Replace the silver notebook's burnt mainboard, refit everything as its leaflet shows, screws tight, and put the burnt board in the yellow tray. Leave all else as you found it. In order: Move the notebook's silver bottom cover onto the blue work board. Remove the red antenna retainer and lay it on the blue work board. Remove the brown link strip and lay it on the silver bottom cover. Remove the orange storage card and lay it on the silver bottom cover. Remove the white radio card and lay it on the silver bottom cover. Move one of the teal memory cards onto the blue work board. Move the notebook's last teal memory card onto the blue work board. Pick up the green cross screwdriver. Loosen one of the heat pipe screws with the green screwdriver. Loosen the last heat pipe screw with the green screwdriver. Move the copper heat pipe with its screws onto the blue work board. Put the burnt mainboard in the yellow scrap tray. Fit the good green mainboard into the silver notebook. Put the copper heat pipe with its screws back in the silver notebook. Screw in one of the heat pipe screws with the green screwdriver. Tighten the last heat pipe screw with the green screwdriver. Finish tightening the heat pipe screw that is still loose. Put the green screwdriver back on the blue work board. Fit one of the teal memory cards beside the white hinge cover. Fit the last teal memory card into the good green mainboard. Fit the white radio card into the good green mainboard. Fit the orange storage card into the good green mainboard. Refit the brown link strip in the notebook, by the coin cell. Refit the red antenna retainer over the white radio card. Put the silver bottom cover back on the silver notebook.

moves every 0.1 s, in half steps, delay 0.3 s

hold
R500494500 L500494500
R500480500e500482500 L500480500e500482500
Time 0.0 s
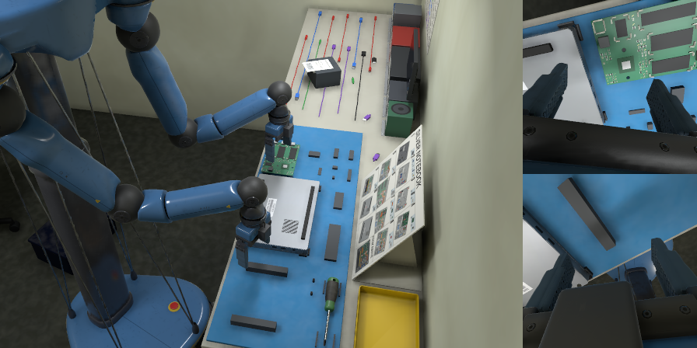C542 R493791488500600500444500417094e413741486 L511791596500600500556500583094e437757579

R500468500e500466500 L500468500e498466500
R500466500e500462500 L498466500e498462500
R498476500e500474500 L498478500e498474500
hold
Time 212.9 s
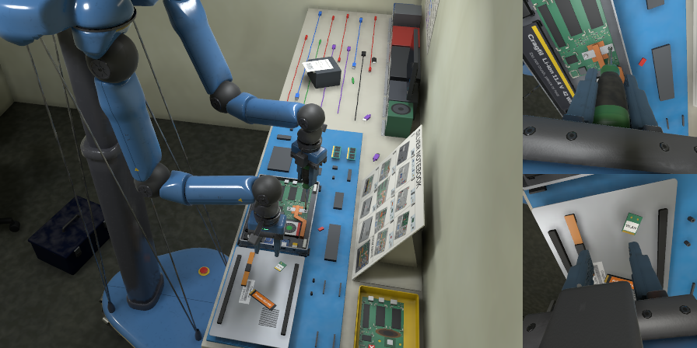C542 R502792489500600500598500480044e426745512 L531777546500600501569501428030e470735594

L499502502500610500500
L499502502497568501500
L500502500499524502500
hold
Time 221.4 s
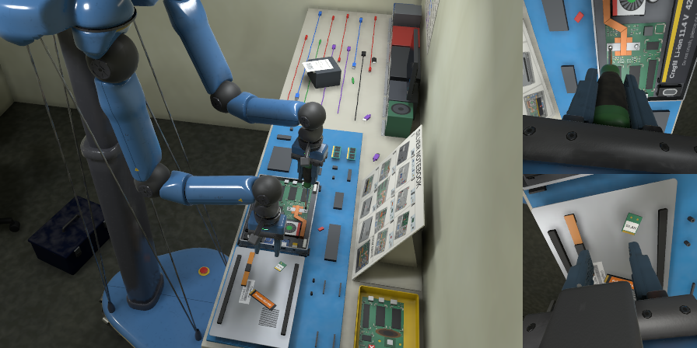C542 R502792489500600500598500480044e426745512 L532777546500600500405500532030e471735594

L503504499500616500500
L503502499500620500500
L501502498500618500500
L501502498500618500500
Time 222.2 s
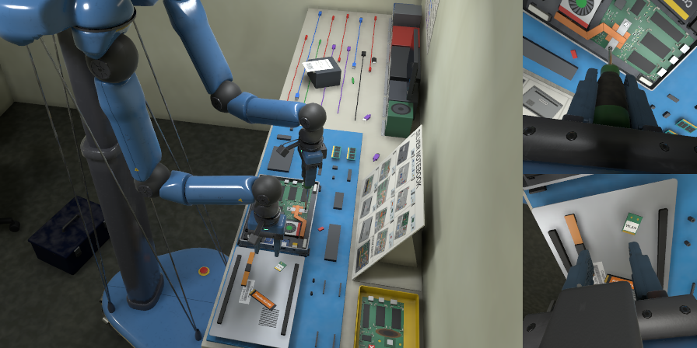C542 R502792489500600500598500480044e426745512 L532777546499600500502500600030e471734594

L499502497501620498500
L499502497501620498500
L500502500498620499500
L500502500498620499500
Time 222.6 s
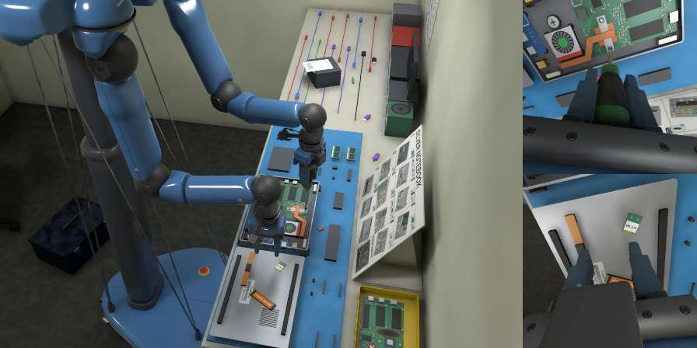C542 R502792490500600500598500480044e426745512 L532777546499600500579500561030e471734594

L498502499498620499500
L498502499500618500500
L500502500500618500500
L500502500497618501500
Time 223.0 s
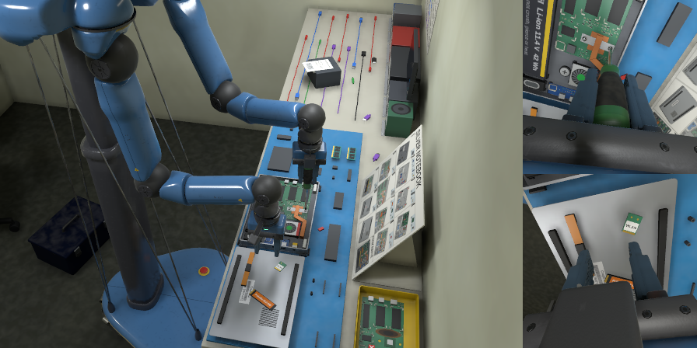C542 R502792489500600500598500480044e426745512 L532777546500600500599500487030e471734594

L499502502497620501500
L499502502498620499500
L499502502500618500500
L500502500500610500500
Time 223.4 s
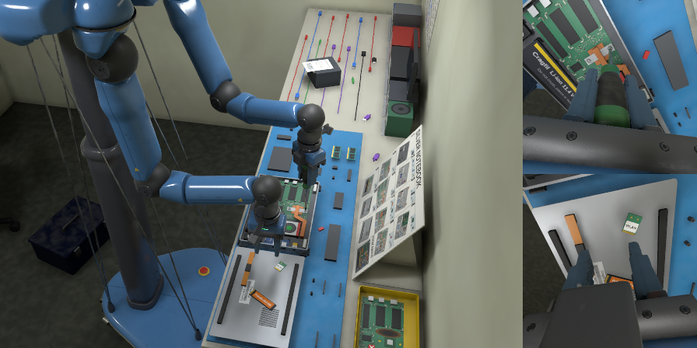C542 R502792489500600500598500480044e426745512 L531777546500600501552501414030e470735594

L500502500500568500500
L500502500500524500500
hold
hold
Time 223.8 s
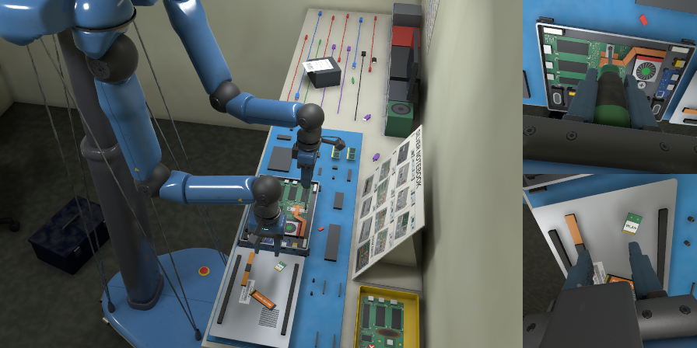C542 R502792489500600500598500480044e426745512 L531777546500600501461501408030e470735594

L500498500
L500492500497492501500
L500492500497450501500
L499496497500404500500
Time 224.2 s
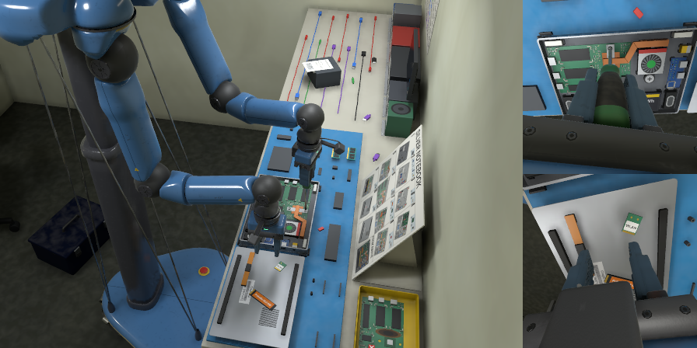C542 R502792489500600500598500480044e426745512 L531777546501600501457501410030e470735594

L499498497502386501500
L499498497500382500500
L500498500500382500500
L500500500500382500500
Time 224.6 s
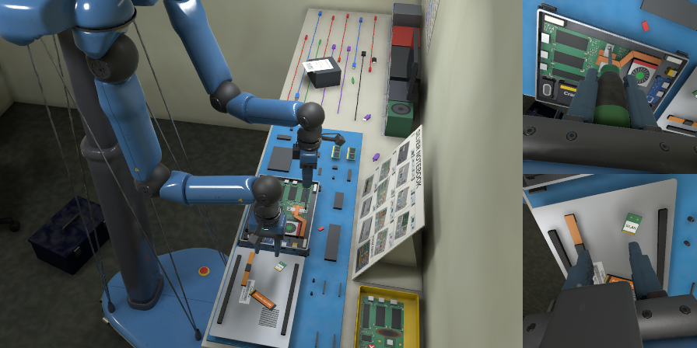C542 R502792489500600500598500480044e426745512 L531777546500600500504500400030e470735594

L503500499500382500500
L503498499500382500500
L502498501500382500500
L500498500500382500500
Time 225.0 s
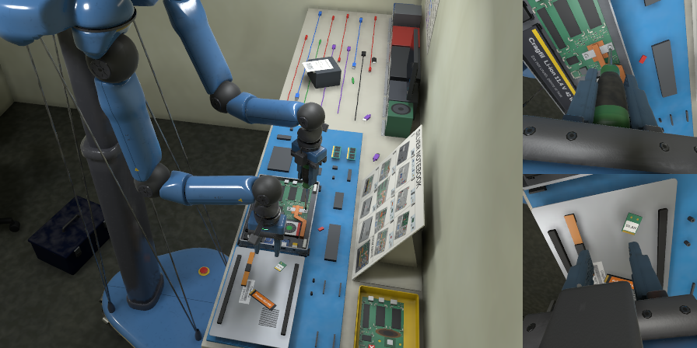C542 R502792489500600500598500480044e426745512 L532777545500600500587500450030e470735594

L500500500500382500500
L502500501500382500500
L502498501500382500500
L502498501500382500500
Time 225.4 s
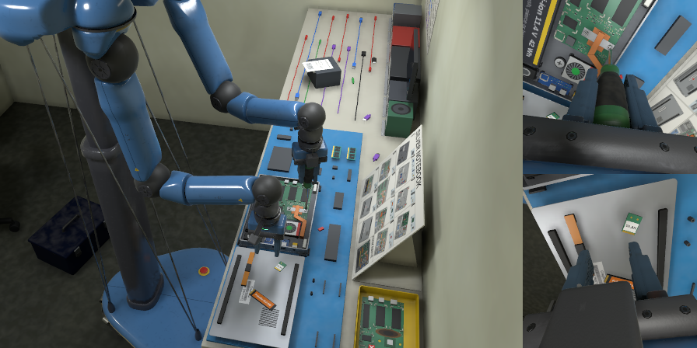C542 R502792489500600500598500480044e426745512 L532776545500600500597500526030e471734594

L501498503500382500500
L499498502500382500500
L499500502500382500500
L499500502500382500500
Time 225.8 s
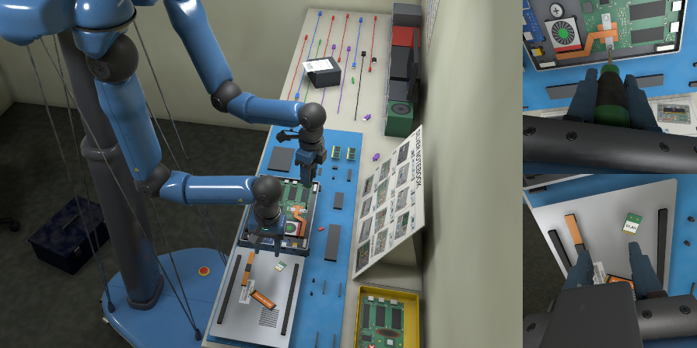C542 R502792489500600500598500480044e426745512 L532777546500600500540500592030e471734594

L499500502498382499500
L497498501498382499500
L497498501500382500500
L497500501500390500500
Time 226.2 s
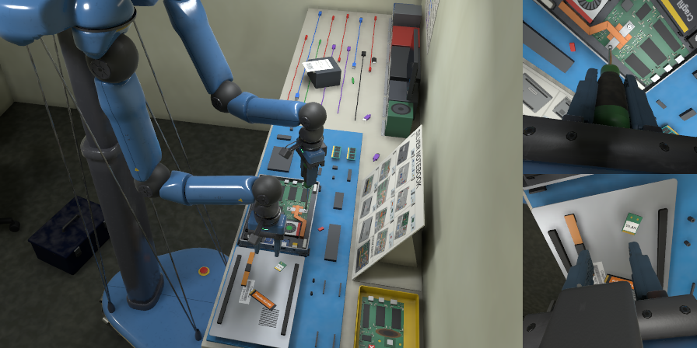C542 R502792489500600500598500480044e426745512 L532777546500600500453500588030e471734594

L497504501500432500500
L500508500500484500500
L500506500500546500500
L502504501500594500500
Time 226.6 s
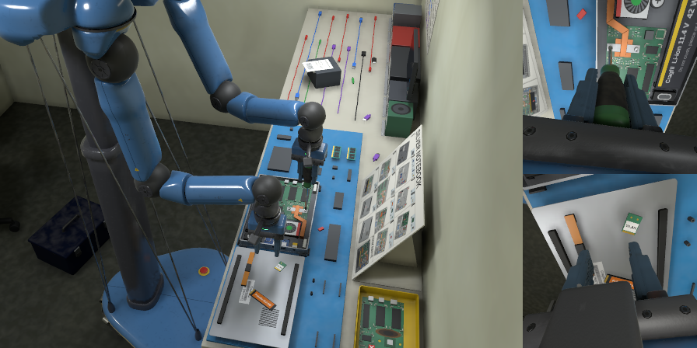C542 R502792489500600500598500480044e426745512 L532777546500600500403500523030e470735595

L503504499500614500500
L503502499500618500500
L501502498500620500500
L501502498500620500500
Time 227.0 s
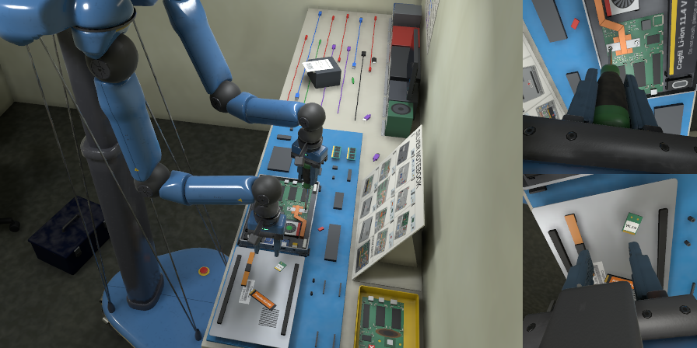C542 R501792489500600500598500480044e426745512 L532777546500600500431500572030e471735594

L501502498500618500500
L501502498498620499500
L501502498498620499500
L499502497499620497500
